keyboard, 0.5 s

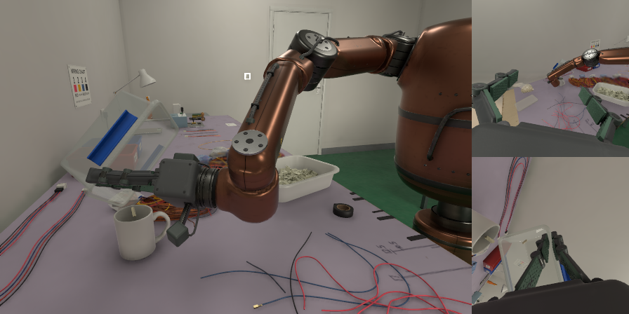R -234 164 432, -98 -2 21, -15 -62 -77, 9. L 508 -103 249, -97 7 23, 24 38 89, 138. Camera 373, 0 29 96, 100 1 0

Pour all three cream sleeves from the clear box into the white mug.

R> d2 f1 s1 i1 j1 x9
